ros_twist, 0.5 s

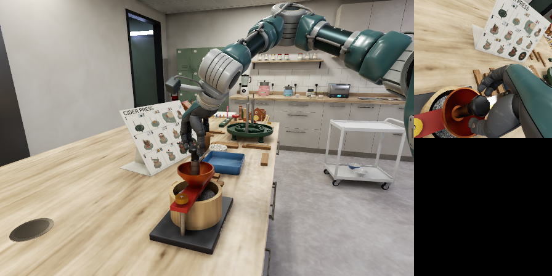R 535 -115 221, -1 0 -100, 76 -65 -1, 46, tips 15 16 124, 24 77 126, 6 77 125, -10 40 66, -21 40 59. Base. Camera 311 424 415, 32 -91 -27, -94 -33 -1

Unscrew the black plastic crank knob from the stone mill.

twist: {linear: {x: 0.002, y: -0.001, z: 0.003}, angular: {x: -0.03, y: -0.02, z: -2.14}}
gripper: {position: 0.047}
thumb: {thumb_x: 0.000, thumb_y: 0.000, thumb_z: 0.000}
index: {index_x: 0.000, index_y: 0.000, index_z: 0.000}
middle: {middle_x: 0.000, middle_y: 0.000, middle_z: 0.000}
ring: {ring_x: 0.000, ring_y: 0.000, ring_z: 0.000}
little: {little_x: 0.000, little_y: 0.000, little_z: 0.000}
cmd_vel: {linear: {x: 0.000, y: 0.000}, angular: {z: 0.000}}
